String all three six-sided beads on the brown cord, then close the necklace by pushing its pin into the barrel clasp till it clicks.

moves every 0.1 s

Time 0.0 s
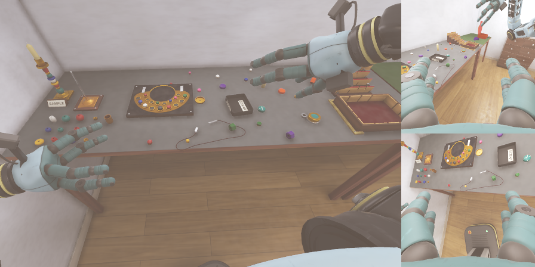C550 R541556333455573550589540522112t519434631i519566631m481566631r481434631e612571281 L448578302590507544544488411112t519566631i519434631m481434631r481566631e417615216 E477550

R500499499t500501500i500499500m500499500r500501500 L500500499t500499500i500501500m500501500r500499500
Rt500512500i500488500m500488500r500512500 L500499499t500488500i500512500m500512500r500488500
R500498498 L500498499
R499498498t500511500i500489500m500489500r500511500 Lt500489500i500511500m500511500r500489500
Rt500510499i500490499m500490499r500510499 L499498498t500489500i500511500m500511500r500489500
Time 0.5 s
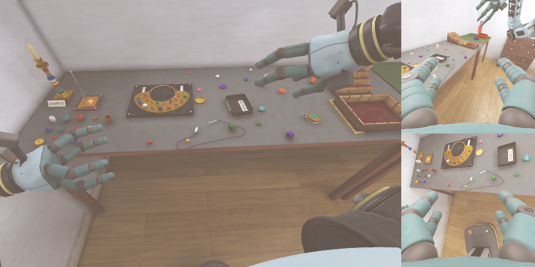C550 R540555333455573550589540522090t519447631i519554632m481554632r481446632e612571282 L448578302590507544544488411091t519553631i519446631m481446631r481554631e417615217 E477550

Rt500511500i500490500m500490500r500510500 Lt500489500i500511500m500511500r500489500
R500499499t500511500i500489500m500489500r500511500 Lt500489500i500511500m500511500r500489500
Rt500512500i500489500m500489500r500511500 Lt500489500i500511500m500511500r500489500
Rt500512500i500489500m500489500r500511500 Lt500489500i500511500m500511500r500489500
Rt500512500i500489500m500489500r500511500 L500500499t500489500i500511500m500511500r500489500
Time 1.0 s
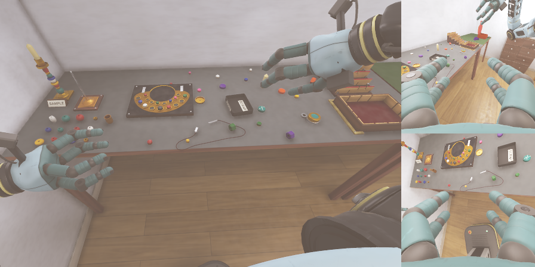C550 R541555333455573550589540522057t519465631i519538631m481538631r481462631e612571282 L448578302590507544544488411058t519536631i519462632m481462632r481538632e417615216 E477550

Rt500512500i500489500m500489500r500511500 Lt500488500i500511500m500511500r500489500
R499499497t500505500i500488500m500488500r500512500 L500500498t500493500i500512500m500512500r500488500
Rt500505500i500495500m500495500r500505500 Lt500494500i500505500m500505500r500495500
Rt500503500i500494500m500494500r500506500 Lt500496500i500506500m500506500r500494500
R500499498t500504499i500496499m500496499r500504499 Lt500496499i500504499m500504499r500496499
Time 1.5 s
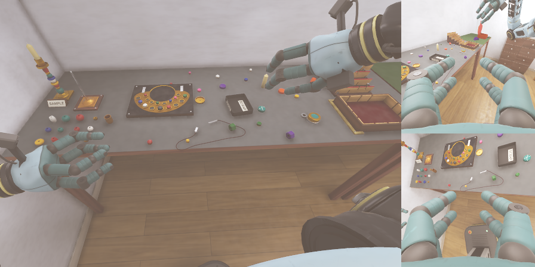C550 R540555332455573550589540522036t519475631i519527632m481527632r481473632e612571282 L448578302590507544544488411036t519525631i519473632m481473632r481527632e417615216 E477550

Rt500508498i500488497m500488497r500512497 Lt500492498i500512497m500512497r500488497
Rt500503499i500495499m500495499r500505499 Lt500500499i500502500m500502500r500498500
R500498499t500499500i500500501m500500501r500500501 L500499499t500502500
R499494499t500496501i500504501m500504501r500496501e500494500 L500494498i500497501m500497501r500503501e500495500
R499486499e500487500 L500486498e500487500
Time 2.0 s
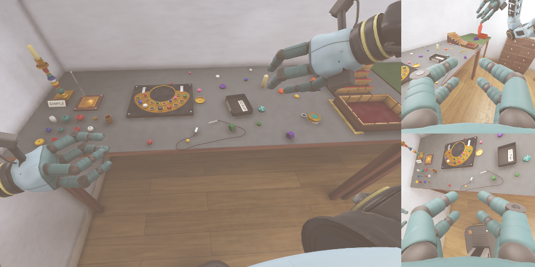C550 R540555332455573550589540522030t519477631i519523631m481523631r481477631e612571282 L448577302590507544544488411031t519524631i519477631m481477631r481523631e417616216 E477550

R499478498e500478500 L499477498e500479501
R500470498e501471501 L499471499e498474502
R500468498e501469502 L500469499e498473503
R500470499e500471502 L500470499e498473502
R500473499e500474500 L500473499e500474501
